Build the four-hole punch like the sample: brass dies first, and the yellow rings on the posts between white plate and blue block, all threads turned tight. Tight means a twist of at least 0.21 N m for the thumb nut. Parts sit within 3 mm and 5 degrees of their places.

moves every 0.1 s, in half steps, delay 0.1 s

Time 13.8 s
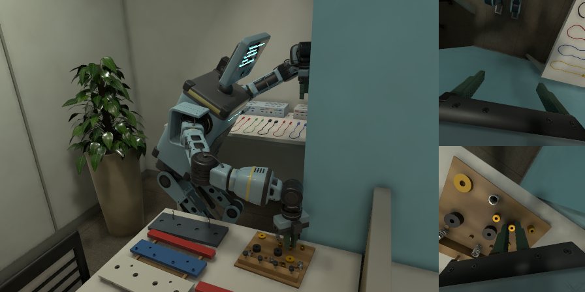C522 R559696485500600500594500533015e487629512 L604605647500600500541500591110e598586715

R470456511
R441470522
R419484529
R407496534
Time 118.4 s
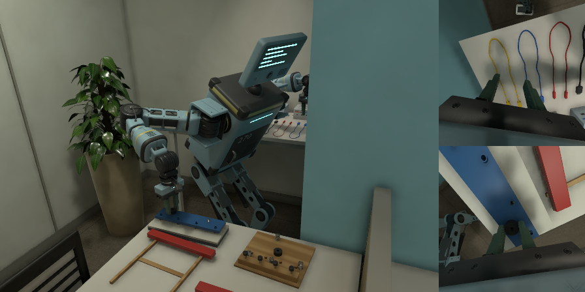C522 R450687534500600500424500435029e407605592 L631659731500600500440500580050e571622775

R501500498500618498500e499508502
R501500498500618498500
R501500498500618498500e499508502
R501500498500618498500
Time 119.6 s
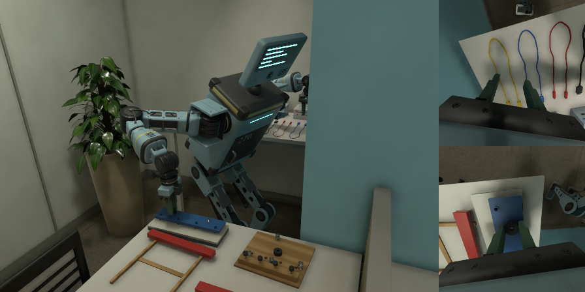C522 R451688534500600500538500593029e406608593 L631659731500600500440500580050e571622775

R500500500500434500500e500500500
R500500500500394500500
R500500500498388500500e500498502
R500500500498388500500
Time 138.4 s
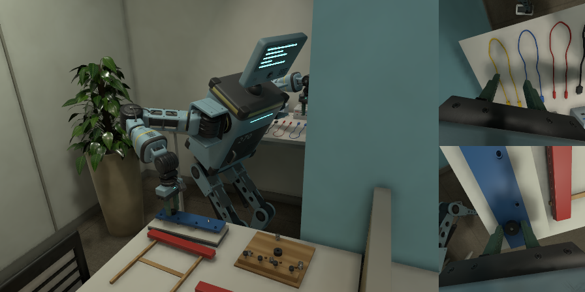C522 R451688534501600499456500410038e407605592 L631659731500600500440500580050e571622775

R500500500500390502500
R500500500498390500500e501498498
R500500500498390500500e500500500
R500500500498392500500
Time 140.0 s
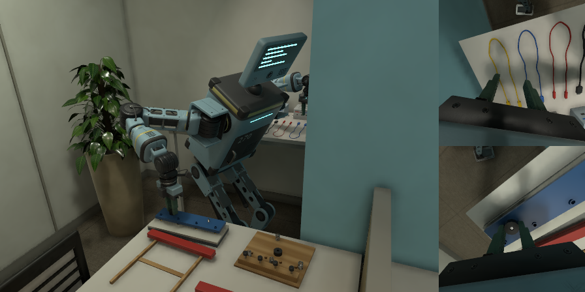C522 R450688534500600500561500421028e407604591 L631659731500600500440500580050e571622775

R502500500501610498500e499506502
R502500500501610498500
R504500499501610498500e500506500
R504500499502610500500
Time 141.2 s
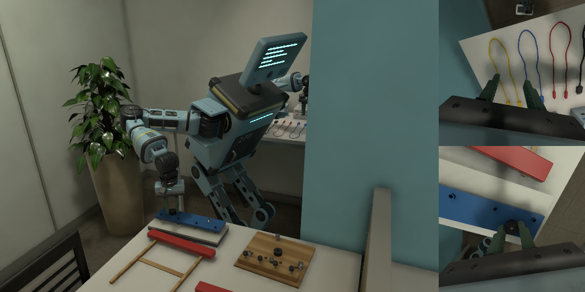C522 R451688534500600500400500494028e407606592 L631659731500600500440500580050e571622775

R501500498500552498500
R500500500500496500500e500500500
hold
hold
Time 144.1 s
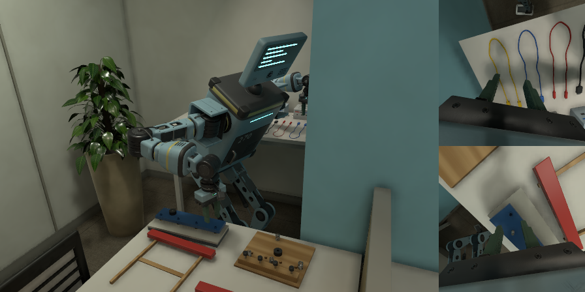C522 R494683510500600500428500431038e424616549 L631659731500600500440500580050e571622775

R587512451500444498500
R587514451500444498500
R587514451500446500500
R588514453500446500500
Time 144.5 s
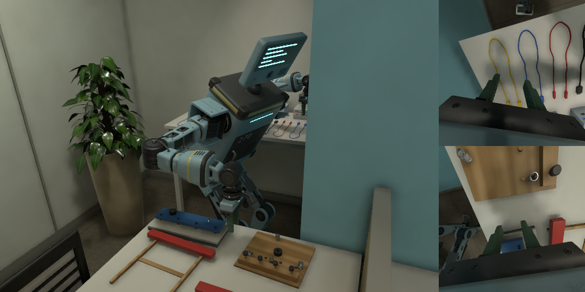C522 R513686499500600500462500407038e441623534 L631659731500600500440500580050e571622775

R588514453498444500500e585520460
R587514451498444499500e588514465
R587514451498446499500e592514470
R584514454500446500500e595512476
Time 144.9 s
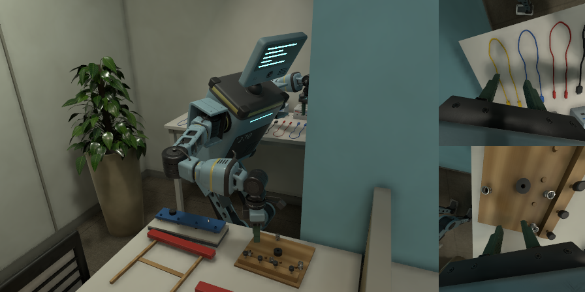C522 R532689489500600500504500400038e460628524 L631659731500600500440500580050e571622775

R577514459500448500500
R555514471498464499500
R531514483498482499500
R512510491
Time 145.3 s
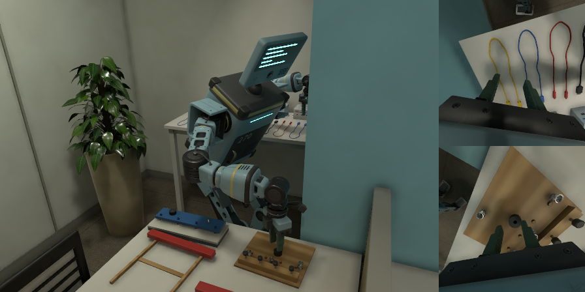C522 R547692481500600500535500406038e479631520 L632659731500600500440500580050e571622775

R503504497500498500500
hold
hold
R498510499
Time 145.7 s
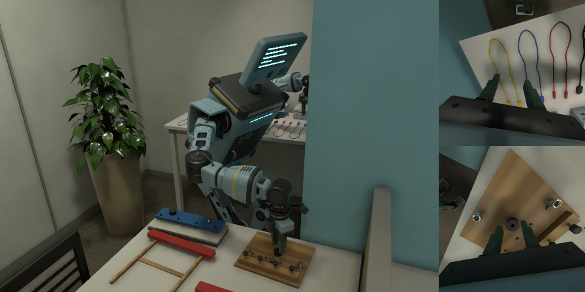C522 R548693480500600500537500407038e481631520 L631659731500600500440500580050e571622775

R497518497
R500524498
R500522500
R500512500
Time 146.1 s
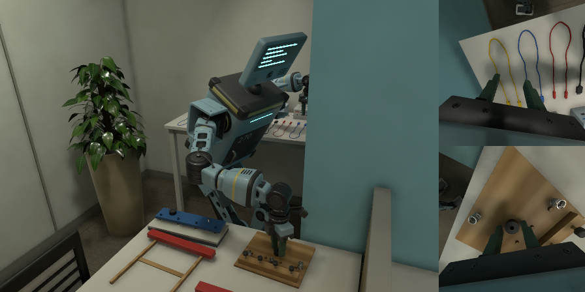C522 R547697480500600500537500407038e482633520 L631659731500600500440500580050e571622775

hold
R500500500
R500500500500500500479
hold
hold
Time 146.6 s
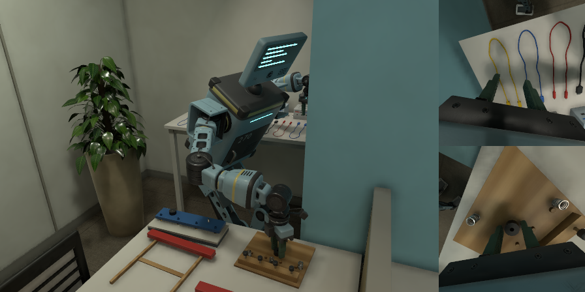C522 R547698480500600500537500407038e482633520 L631659731500600500440500580050e571622775

hold
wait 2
R500480500
R495462503500494500500
R472464519500468500500
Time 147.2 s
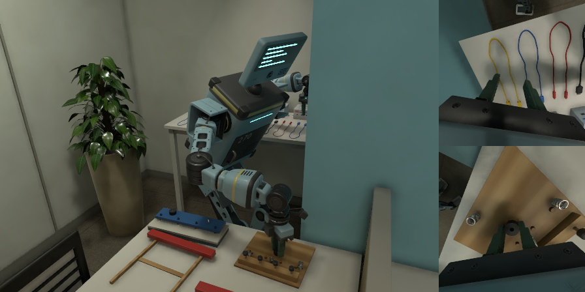C522 R547696480500600500537500407029e482633520 L631659731500600500440500580050e571622775

R444480534500440500500
R424486544500420500500
R417484550500410500500
R418484552500408502500
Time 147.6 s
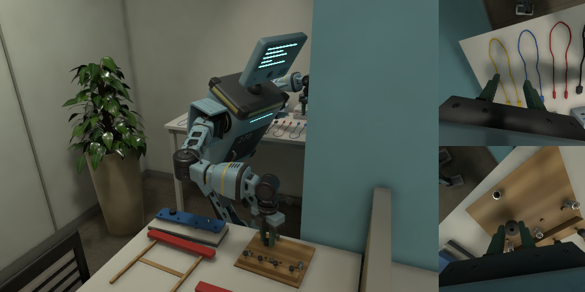C522 R537691486500600500570500429029e468629522 L631659731500600500440500580050e571622775

R418484552500408502500
R415484551502408501500
R415484551502408501500
R416484553502408500500
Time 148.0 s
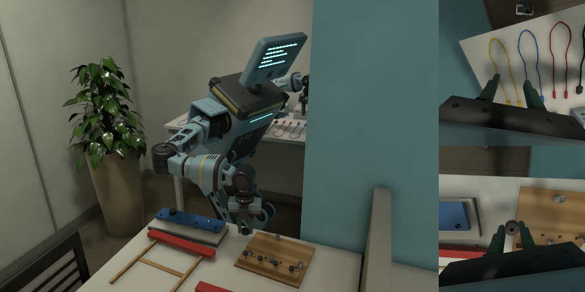C522 R519687498500600499600500491029e448625530 L631659731500600500440500580050e571622775

R418486552500408500500
R423486547500408502500
R430488543500414502500e441478555
R448496533502440500500e455488545
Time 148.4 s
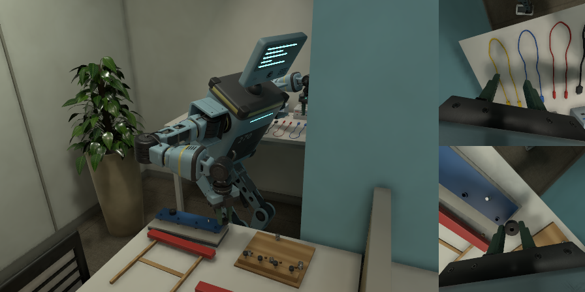C522 R501684509500600499582500558029e431619542 L631659731500600500440500580050e571622775

R466502520502466500500
R484504510
R495502503500496502500
hold
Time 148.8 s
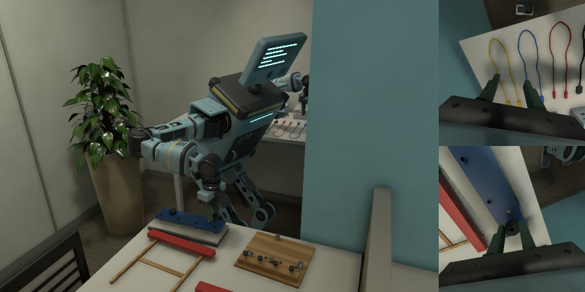C522 R492683514500600500560500580029e424617549 L631659731500600500440500580050e571622775

hold
hold
R497500503
R493500506
R489500507
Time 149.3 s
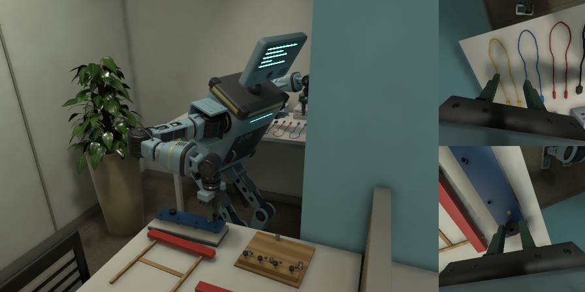C522 R492683514500600500560500580029e424617549 L631659731500600500440500580050e571622775

R489500507
R491500506
R491500506
R491500506
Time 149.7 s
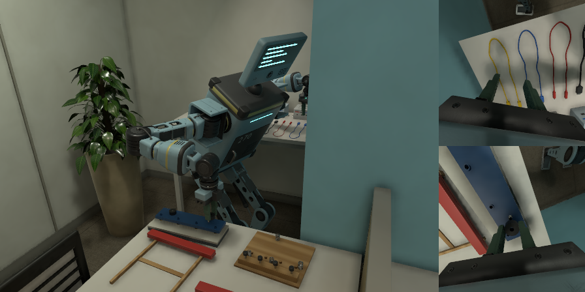C522 R490683516500600500560500580029e422616552 L631659731500600500440500580050e571622775

R491500506
R491502506
R493506504
R497508503
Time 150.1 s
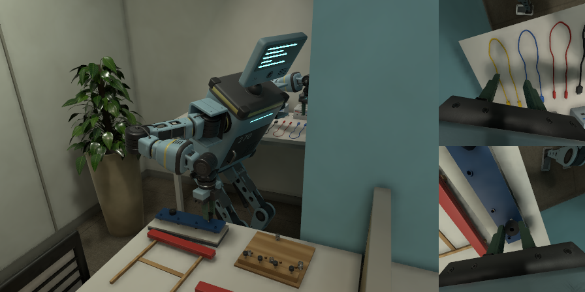C522 R488683517500600500560500580029e421615554 L631659731500600500440500580050e571622775

R498510500
R500512500
R500512500
R500510500
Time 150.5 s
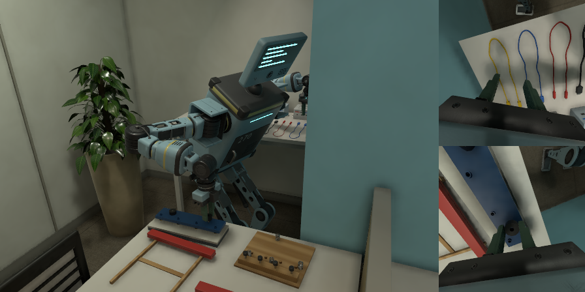C522 R487685518500600500560500580029e421615554 L631659731500600500440500580050e571622775

R500510500
R500508500
hold
R500500500
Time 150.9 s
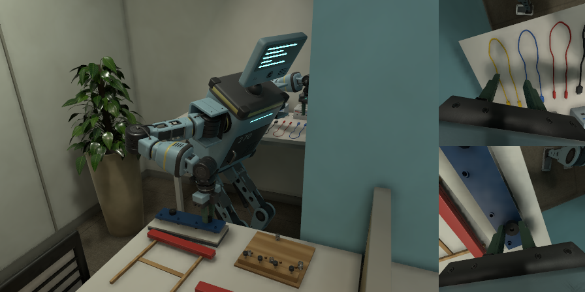C522 R487688518500600500560500580029e421615553 L631659731500600500440500580050e571622775

hold
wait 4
R501500498500548500500
R500500498500594498500
R500500498500610498500
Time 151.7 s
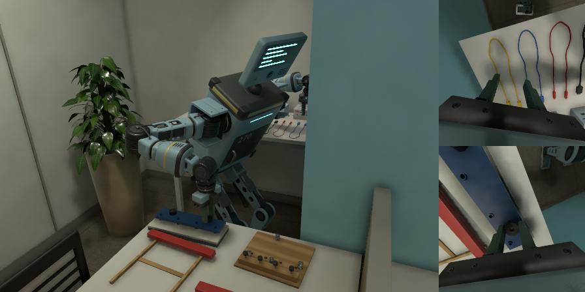C522 R487688518500600500571500571029e421615553 L631659731500600500440500580050e571622775

R500500500500612500500e500504500
R500500500500614500500
R500500500500612500500
R500500498500612500500
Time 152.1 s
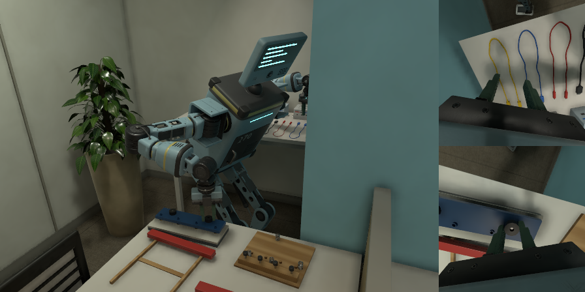C522 R487688518500600500600500494029e421615554 L631659731500600500440500580050e571622775

R500500498500612500500e500506500
R500500498500612500500
R500500500500612500500
R500500500500612500500
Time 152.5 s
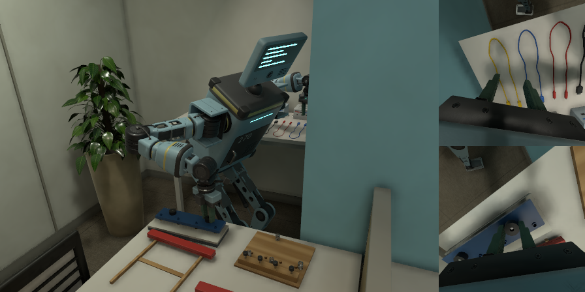C522 R487688518500600500561500421029e421615554 L631659731500600500440500580050e571622775

R500500500500612500500e500504500
R500500500500612500500
R500500498500612500500
R500500500500612500500
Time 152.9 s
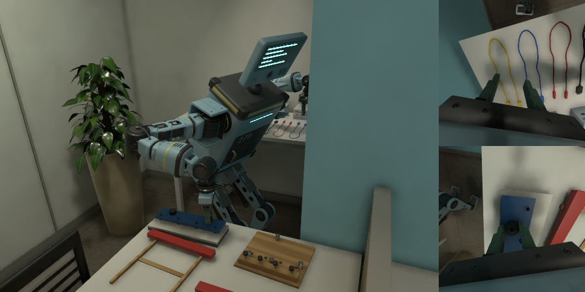C522 R487688518500600500481500402029e421615554 L631659731500600500440500580050e571622775

R500500500500612500500e500506500
R500500500500612500500
R500500500500612500500
R500500500500612500500
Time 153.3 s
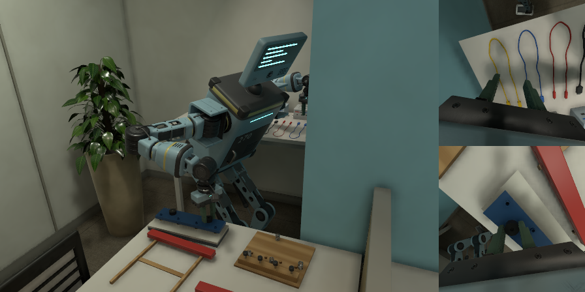C522 R487688518500600500414500449029e421616554 L631659731500600500440500580050e571622775

R500500500500614500500e500504500
R500500500500614500500
R500500500500612500500
R500500500500612500500
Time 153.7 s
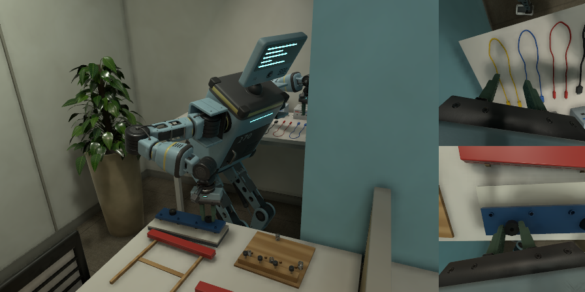C522 R487688518500600500405500532029e421616554 L631659731500600500440500580050e571622775

R500500500500612500500e500506500
R500500500500612500500
R500500500500612500500
R500500500500610500510
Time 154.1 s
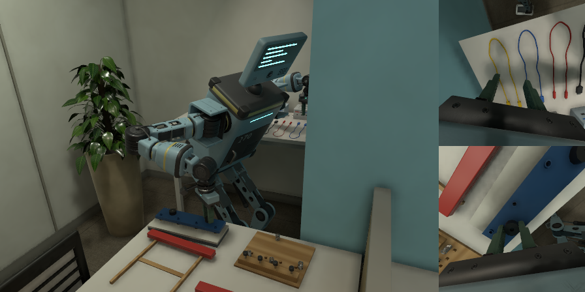C522 R487688518500600500462500592029e421616554 L631659731500600500440500580050e571622775

R500500500500544500509
R500500500500454500500e500506500
R500500500500402500500
R501500498500388500500
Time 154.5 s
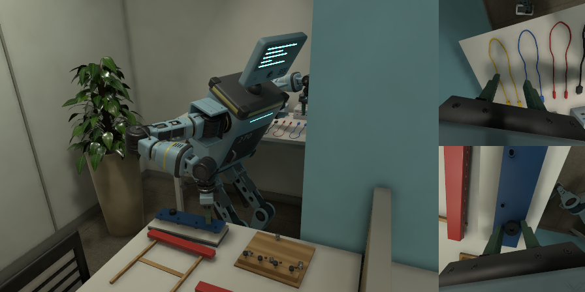C522 R487688518500600500489500599038e421616554 L631659731500600500440500580050e571622775

R500500500500386500500
R500500500500388500500e500502500
R500500500500388500500
R500500500500386500500
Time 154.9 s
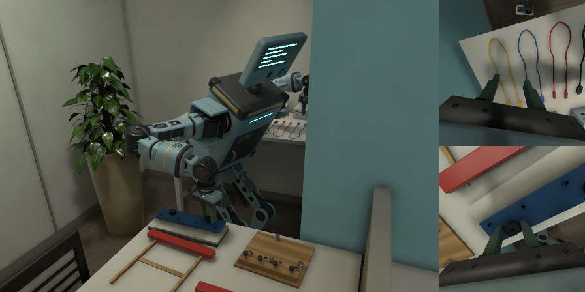C522 R487688518500600500418500557038e421616554 L631659731500600500440500580050e571622775

R500500500500386500500e500502500
R500498500500388500500
R500498500500388500500
R500500500500388500500
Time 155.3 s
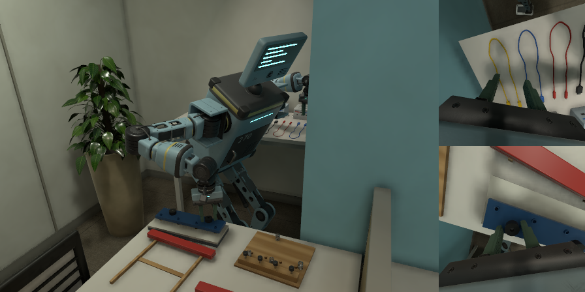C522 R487688517500600500403500475038e421616553 L631659731500600500440500580050e571622775

R500500500500388500500e500502500
R500500500500388500500
R500500500500388498500
R500500500500386500500
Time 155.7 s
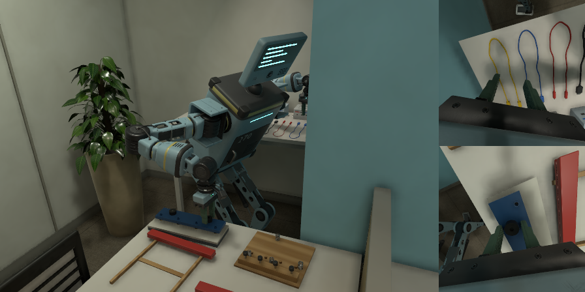C522 R487688517500600500455500411038e421615553 L631659731500600500440500580050e571622775

R500498500500386500500e500504500
R500500500500388500500
R500500500500388500500
R500500500500388500500
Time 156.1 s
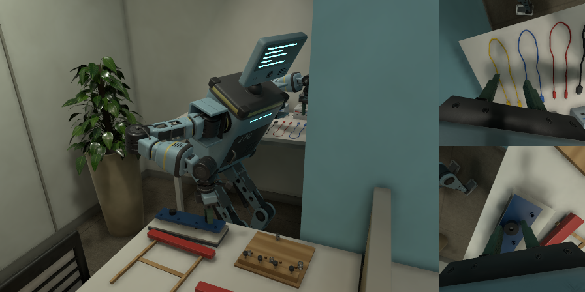C522 R487687517500600500538500408038e421615554 L631659731500600500440500580050e571622775

R500500500500388500500e500500500
R500500500500388500500
R500498500500386500500
R500498500500386500500e500504500
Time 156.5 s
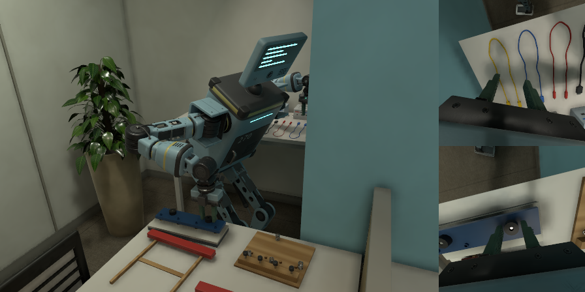C522 R487687517500600500595500468038e421615554 L631659731500600500440500580050e571622775

R500500500500388500500
R500500500498388500500
R498500500498388500500
R500500500500430500479
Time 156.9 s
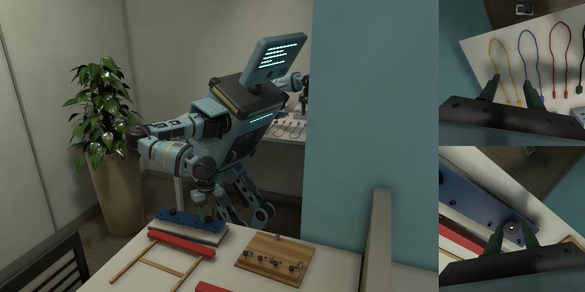C522 R487687517500600500586500551038e421615554 L631659731500600500440500580050e571622775

R500500500500520500500e500506500
R500500500500588500500
R500500500500610500500
R500500500500612500500
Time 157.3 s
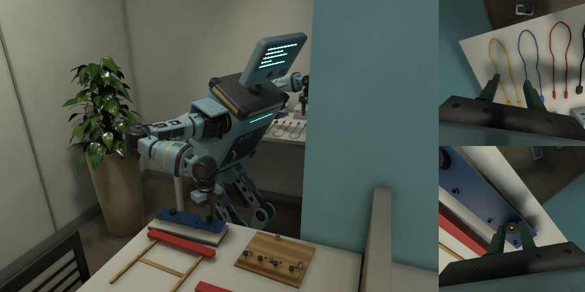C522 R487687518500600500587500550029e421615554 L631659731500600500440500580050e571622775

R500500500500612500500e498506500
R500500500502614500500
R500500500502614500500
R500500500500612500500
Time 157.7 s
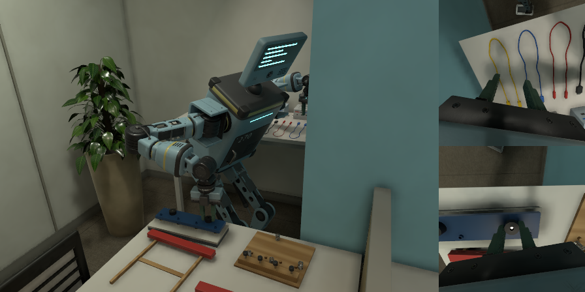C522 R487687518500600500594500467029e421615554 L631659731500600500440500580050e571622775

R500500500500612500500e500504500
R502500500500614500500
R502500500500614500500
R502500500500612500500
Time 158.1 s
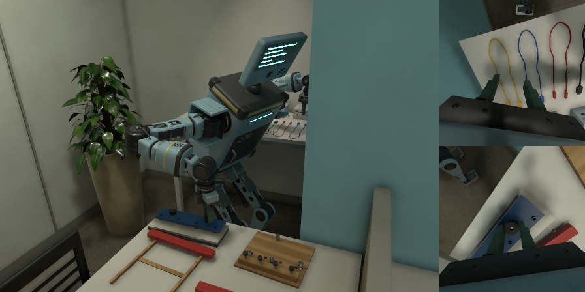C522 R487687518500600500537500407029e421615554 L631659731500600500440500580050e571622775

R502500500500612500500e498504500
R502500500500612500500
R502500500500612500500
R501500498500614498500
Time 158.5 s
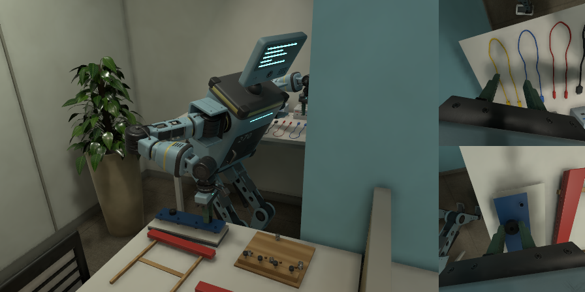C522 R487687518500600500464500407029e421615554 L631659731500600500440500580050e571622775

R501500498500614498500e499506502
R501500498500612500500
R501500498500612498500
R501500498500612498500
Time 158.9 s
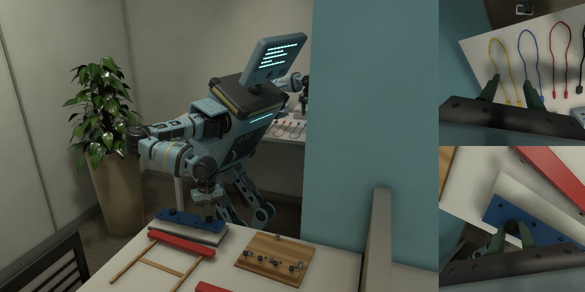C522 R487687518500600500403500476029e421616554 L631659731500600500440500580050e571622775

R501500498500614500500e498504500
R500500498500614500500
R500500498500614498500
R500500498500614500500
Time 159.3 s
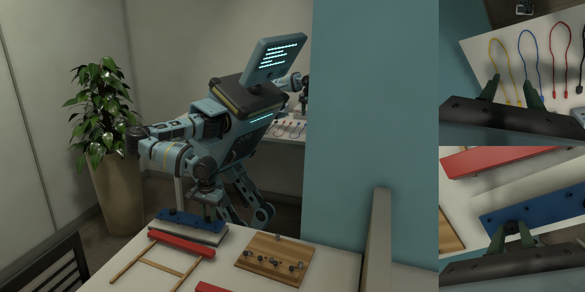C522 R487687518500600500418500558029e421616554 L631659731500600500440500580050e571622775

R500500498500612500500e498504500
R500500498498612500500
R500500498500602500500
R500500498500562500500
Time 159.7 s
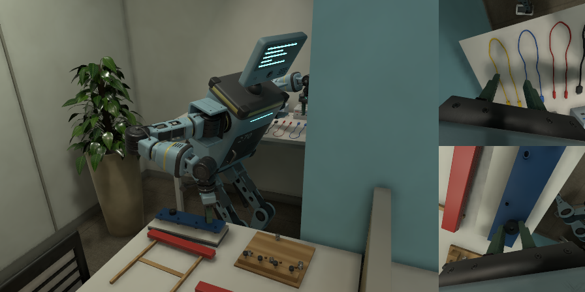C522 R487687518500600500490500600029e421616554 L631659731500600500440500580050e571621775

hold
hold
R500500500498492500510
R500500500498452500509
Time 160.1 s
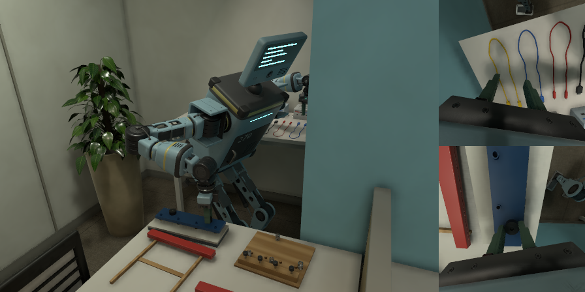C522 R487688518500600501517499598029e421616554 L631659731500600500440500580050e571622775

R500500500500410500500e497504503
R500500500500390500500
R500500500500388500500
R500500500500388500500
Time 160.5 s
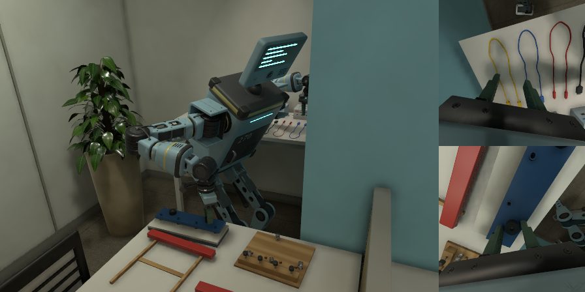C522 R487688517500600500462500592038e421616554 L631659731500600500440500580050e571622775

R500500500500386500500e500502500
R500500500500386500500
R500500500500388500500
R500500500500388500500
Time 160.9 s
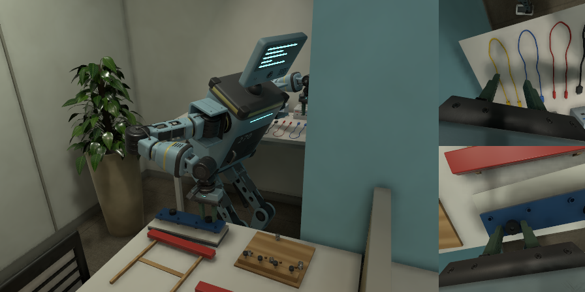C522 R487687517500600500409500542038e421616554 L631659731500600500440500580050e571622775

R500500500498388500500e497504503
R500500500498388500500
R500500500500388500500
R500502500500386500500
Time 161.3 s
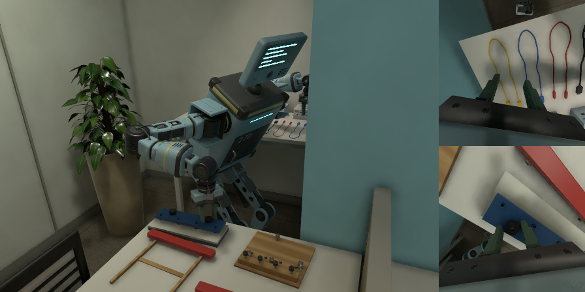C522 R487687517500600499414500449038e421616554 L631659731500600500440500580050e571622775

R500500500500386500500e500502500
R498500500500388502500
R500500500500388500500
R500500500500388500500
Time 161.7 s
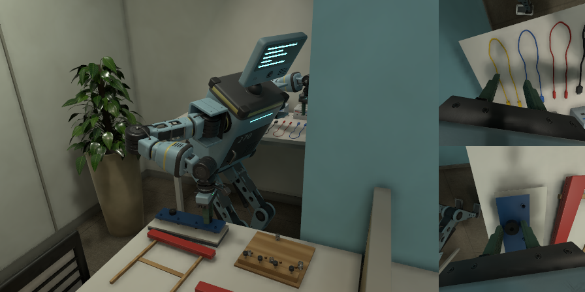C522 R487688517500600500482500402038e421615554 L631659731500600500440500580050e571622775

R500498500500388500500e500502500
R500500500500388500500
R500500500500388500500
R500500500500386500500e500500500
